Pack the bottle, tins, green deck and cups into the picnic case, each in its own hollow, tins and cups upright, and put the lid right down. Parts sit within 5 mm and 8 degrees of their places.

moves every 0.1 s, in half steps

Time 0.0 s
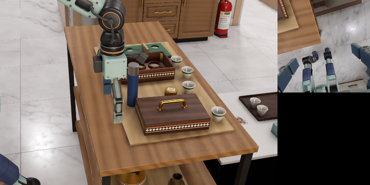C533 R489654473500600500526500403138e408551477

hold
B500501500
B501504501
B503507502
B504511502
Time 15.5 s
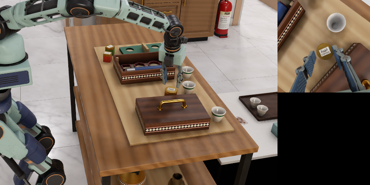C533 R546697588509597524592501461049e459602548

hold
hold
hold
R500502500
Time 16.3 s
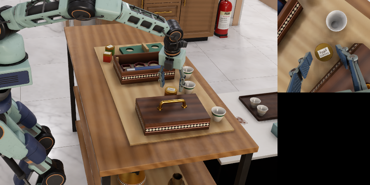C533 R547703588510597524592500462070e460604548

R500532500
R500522500
R500510500
hold
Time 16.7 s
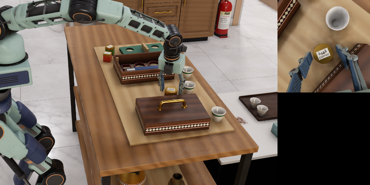C533 R547707588510597524592500462070e461606548

hold
hold
R500500500500500498460
R500500500500500498460
R500500498500500500460
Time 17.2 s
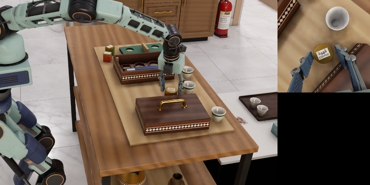C533 R547707588511597523592499462059e461606548

R500500500500500502460
R500500500500500500490
R500500500500500500490
R500492500500500500490
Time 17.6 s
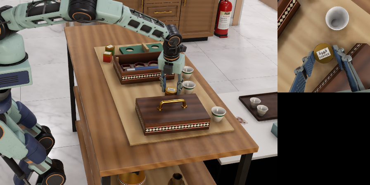C533 R547707588510597523592499462053e461606548

R500474502
R498452511500498500500
R494432528
R489430552500496500500
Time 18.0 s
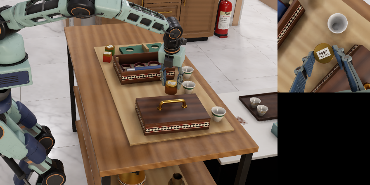C533 R546697591510597524593499463052e460601550

R483442571500494500500e494466528
R481460588e501478533
R479476597500496502500
R477486599500496502500
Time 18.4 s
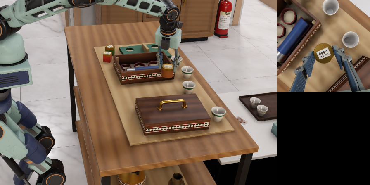C533 R542688609509597524594500466052e459595557

R479488597500496500500
R479490597502496500500
R479490599502494500500
R479494597
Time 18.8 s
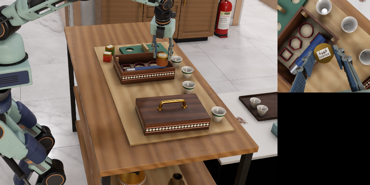C533 R537686630508597524595500469052e460593568

R477498599500496502500
R478514595500496500500
R484536584500496500500
R486552565502496500500e516534535
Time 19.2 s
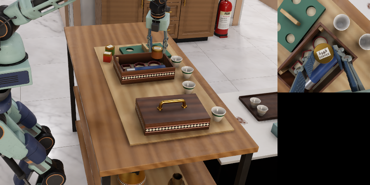C533 R532689650507597524596501472052e462595581

R492556537502496500500e516534519
R497542513e512524506
R500526502
R500514500
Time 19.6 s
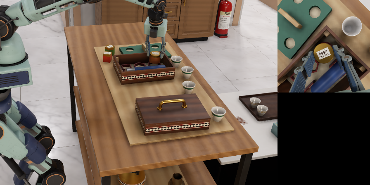C533 R531698655506597525596501474052e465601583

R500506498
hold
hold
hold
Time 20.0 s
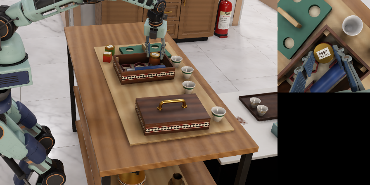C533 R531699655506597525596501474052e465601583

R500502500498500500500
R500508500498498498500
R500516500
R500518500500500500500
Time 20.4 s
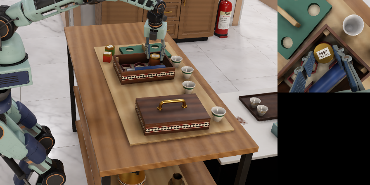C533 R531702655507597524597500474052e465602584

R500520500
R500520500
R500512500
hold
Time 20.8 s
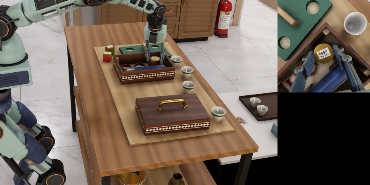C533 R531705655507597524597500474053e466604584

hold
R500502500500500500510
R500502500500500500508
hold
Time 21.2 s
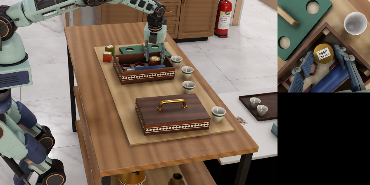C533 R531705655507597524597500474061e466604584

hold
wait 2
R500478500
R498454500
R490430502496500501500
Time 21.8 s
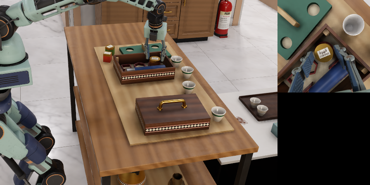C533 R531700655507597524597500474061e465601584

R477424505492498502500
R450438515490496502500
R423462521491496504500
R407490525489498505500e472454512
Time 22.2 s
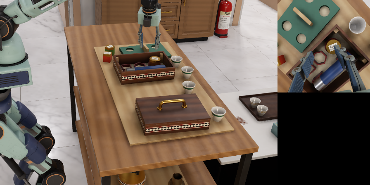C533 R521687658505598518597500476061e459590586

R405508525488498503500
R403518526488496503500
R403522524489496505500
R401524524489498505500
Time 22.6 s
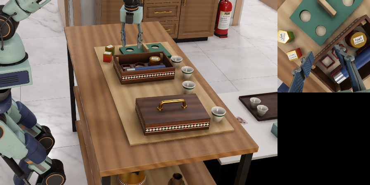C533 R499690663503599510598499478061e453582591

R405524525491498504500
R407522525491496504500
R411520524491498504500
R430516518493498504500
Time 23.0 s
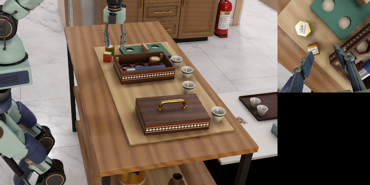C533 R479695668501600503598500480061e447578599

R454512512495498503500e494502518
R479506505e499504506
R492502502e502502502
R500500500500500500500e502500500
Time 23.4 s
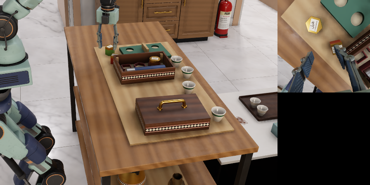C533 R473697670500600500598500480061e446578602

Re502502500
hold
R502498500498500500491
R511496495496500501500
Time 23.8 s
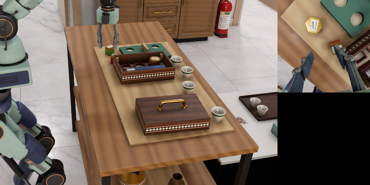C533 R473697670500600500598500480061e447578602

R522496489492500502500
R531494483486502503500
R537492482484502503500
R533492484486502503500
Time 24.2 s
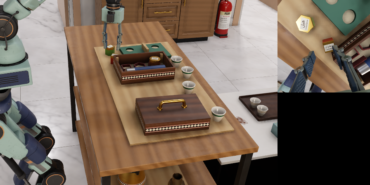C533 R479695667498600491598500479052e449581604

R524496488490500502500
R511498493494500499500
hold
R500498500
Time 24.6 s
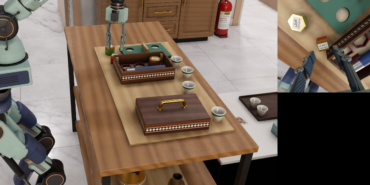C533 R482695665497599486598500479052e450583606

hold
R500502502
R500514502
R500530502
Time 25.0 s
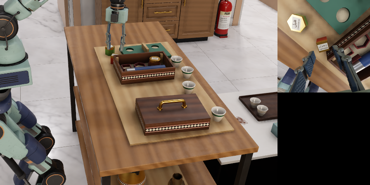C533 R482697665497599486598500479052e450584606

R500542502
R500546502
R500538500
R500526500
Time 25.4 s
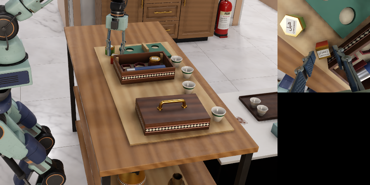C533 R483705666497599486598500479052e452588609

R500514500
hold
hold
hold
R500500500502498500460
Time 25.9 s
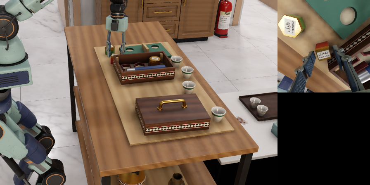C533 R483707666497599486598500479052e453589609

R500500500500498500460
R500500498500500500460
R500500500500502500461
hold
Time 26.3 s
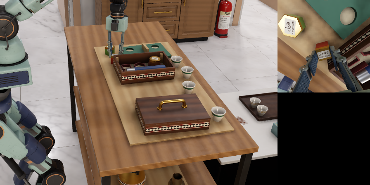C533 R483707666497599487598500479035e452589609

hold
R500490500
R500470500
R500440500500498500500
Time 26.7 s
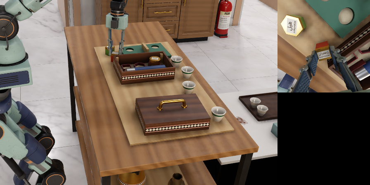C533 R483702666498599487598500479035e452588608

R500414500e483464477
R505400495500490500500
R515402482500480500500
R529430465498472502500
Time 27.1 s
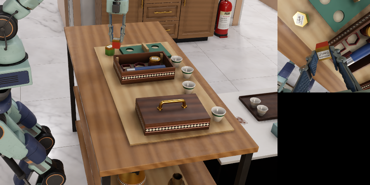C533 R485682663499599487599499490035e447579602

R545474443498470502500
R553520435500468502500
R551556435500466500500
R539572452500468498500
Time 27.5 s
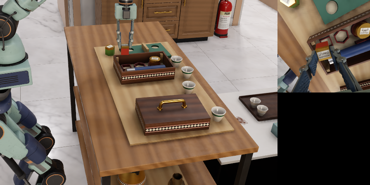C533 R495688650501599486599501514035e450579594

R521574473500472498500
R508558488500480498500e521528495
R501538496498488500500
R502516500500496500500
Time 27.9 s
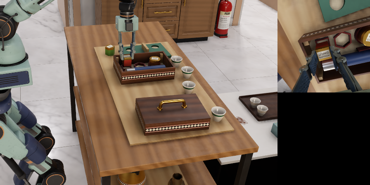C533 R497699647503599486596501527035e454585593

R500504500
hold
R500500500
hold
R500504500
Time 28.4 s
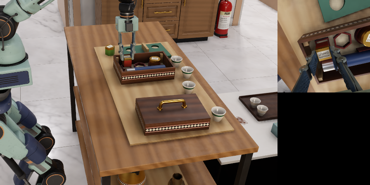C533 R497699647504599486596500527035e455585593

R500508500500500498500
R498514500
R498518500
R500520500
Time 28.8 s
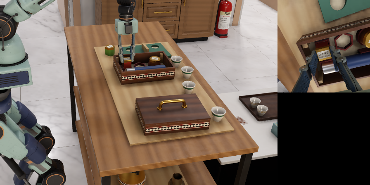C533 R497702647505599486596499527035e455586593

R500520500
R500516502
hold
hold
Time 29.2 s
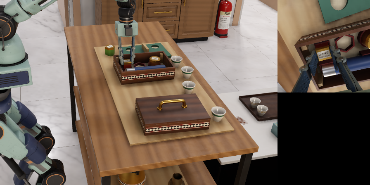C533 R497705647504599486596499527035e456587594

R500504500500500500510
R500504500500500500509
hold
hold
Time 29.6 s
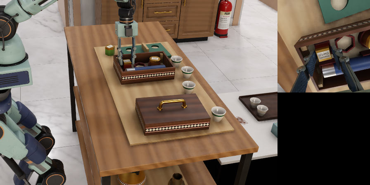C533 R497705647504599486596500527044e456588594

hold
hold
R500480500
R500458500
R496444509502506500500
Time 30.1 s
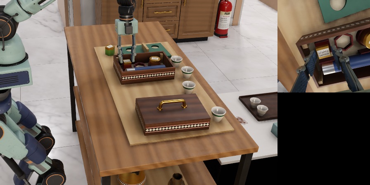C533 R497701648505599486596499527044e455585594

R488442521504512499500
R476456546504518501500
R462476570507524503500
R457496581508526500500
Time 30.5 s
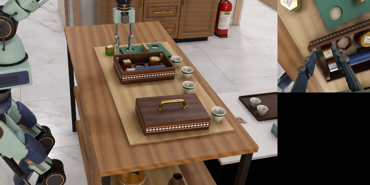C533 R492691657503599490599499514044e451581597

R455508584508526500500e497512542
R455516584508526500500e501518543
R456520586509526502500
R455518582509524502500
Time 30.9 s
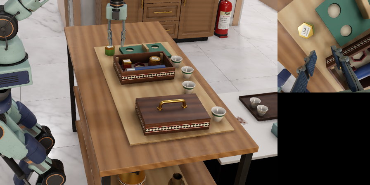C533 R482694675501600495600499494044e450585607

R460516577508522500500
R469514556506516499500
R478508540504512499500
R488504521
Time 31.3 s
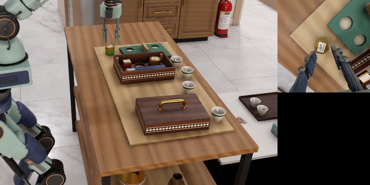C533 R475697688500600499598500481044e448587615

hold
hold
hold
R500500500502500500516
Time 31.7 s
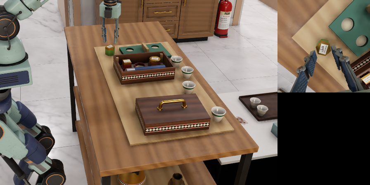C533 R475697689500600499598500481044e448587616

hold
hold
hold
R500502500
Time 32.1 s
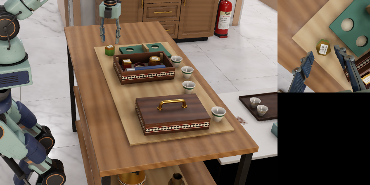C533 R475697689500600500598500480060e448587615

R500520498
R500538498
R500546500
R500536502
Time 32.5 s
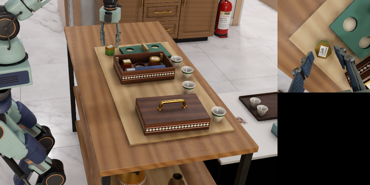C533 R475704689500600500598500480060e449590617

R500522500
R500506500500500500500
hold
hold
R502500500500500500460
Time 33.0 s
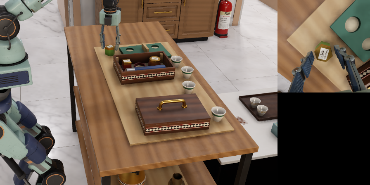C533 R474706689500600500598500481060e450592618

R502500500500500500460
R500500500500500500460
R500500500500500500460
R500500500500500500460
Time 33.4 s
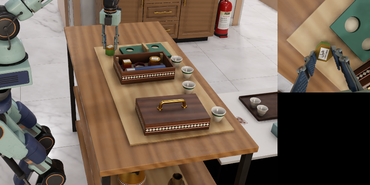C533 R475706689500600500598500481043e450592618

R500500500500500500490
R500496500500500500490
R502482498500498500490
R505462495500496500500
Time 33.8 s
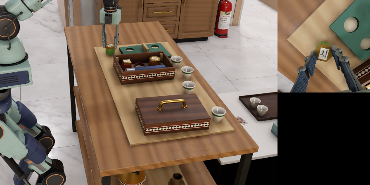C533 R475704689500600500598500481043e450591617

R517442484500492500500
R530430469500488500500e503474456
R547430453500484502500e507476447
R557438444500484502500e507478449
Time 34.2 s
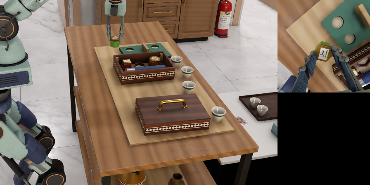C533 R483689681500600501600500491043e449585609

R561444441500484500500e508482451
R564450437500484498500e508488451
R565452434498484500500
R565454434498484500500
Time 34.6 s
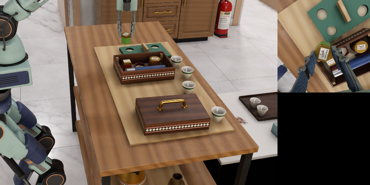C533 R497678667500600500600500503043e451582598

R568462436500484500500
R569476433500484498500
R560512439500486498500
R547546453498486500500
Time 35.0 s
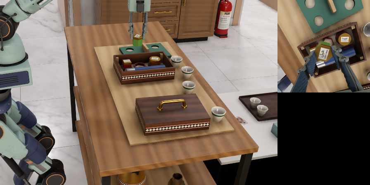C533 R510677654500600500599500515043e454583590

R530576471498486500500
R513590487500486498500
R503582497502486498500e523534495
R500564500500490498500e520532496
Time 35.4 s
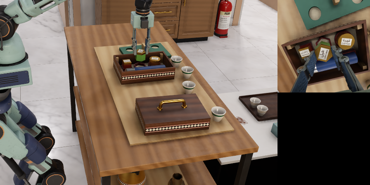C533 R513694651500600500597500525043e459592589

R500542500500494500500e510520500
R498522500e504510501
R500508500
hold
